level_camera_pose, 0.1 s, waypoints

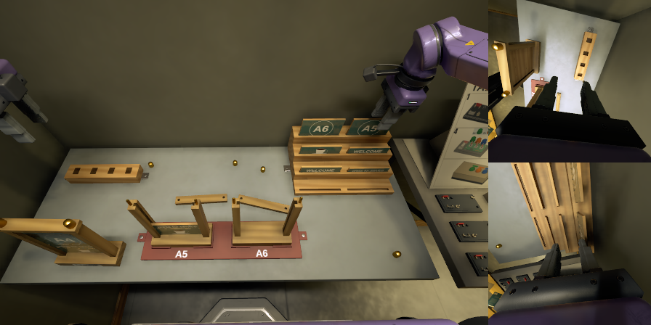R 363 447 461, 0 100 8, -1 -8 100, 36. L -435 354 341, 0 100 0, -1 0 100, 46. Head -1 54. Camera 656, 0 81 58, 100 0 0
R591612365500600508499492600036 L391589335500600500499500600046 E500500

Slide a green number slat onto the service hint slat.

L391588335 E501500
